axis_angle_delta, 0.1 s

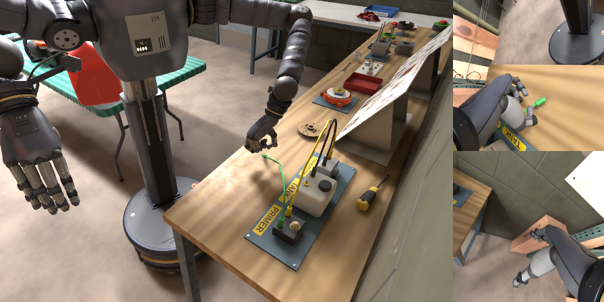R 523 -342 271, 0 0 -100, 100 0 0, 96, tips 15 -12 123, 21 106 124, 4 106 125, -13 107 122, -28 104 102. L 459 206 40, 29 12 -95, 40 89 24, 14, tips 18 -26 107, 17 -67 108, 6 -43 74, -10 -41 66, -22 -39 60. Base. Camera 977 -294 626, -64 43 -63, 56 83 0

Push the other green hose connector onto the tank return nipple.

right position: 0.0 0.0 0.0
left position: 1.0 0.4 -1.8; rotation: -0.24 -0.66 0.71 4.9; gripper: 0.6; thumb: 0.0 -0.5 0.0; index: 0.1 0.5 0.0; middle: -0.1 0.0 0.0; ring: 0.0 0.0 0.0; little: 0.1 0.0 -0.1
